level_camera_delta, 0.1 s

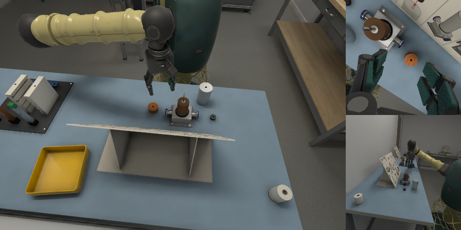R -32 476 450, 0 100 0, -96 0 -29, 68. Base. Camera 1504, 2 83 56, 100 -3 0

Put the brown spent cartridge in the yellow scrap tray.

R543483488500500500499 B500500500
